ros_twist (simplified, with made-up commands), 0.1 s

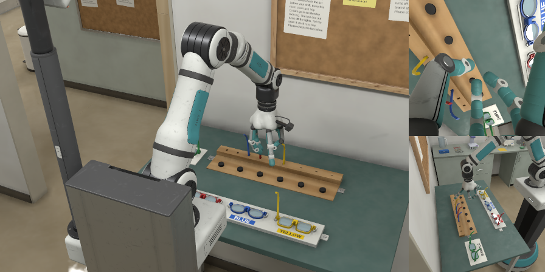R 553 -69 157, -12 -2 -99, -22 97 1, 21, tips 0 -19 146, 113 -37 129, 11 15 146, -11 15 146, -113 -36 129. Base. Camera -775 -559 1146, 74 40 -55, 44 -89 -5

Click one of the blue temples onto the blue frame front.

twist: {linear: {x: 0.200, y: 0.170, z: 0.006}, angular: {x: -0.06, y: -0.01, z: -0.05}}
gripper: {position: 0.021}
thumb: {thumb_x: 0.000, thumb_y: 0.000, thumb_z: 0.000}
index: {index_x: 0.000, index_y: 0.000, index_z: 0.000}
middle: {middle_x: 0.000, middle_y: 0.000, middle_z: 0.000}
ring: {ring_x: 0.000, ring_y: 0.000, ring_z: 0.000}
little: {little_x: 0.000, little_y: 0.000, little_z: 0.000}
cmd_vel: {linear: {x: 0.000, y: 0.000}, angular: {z: 0.00}}
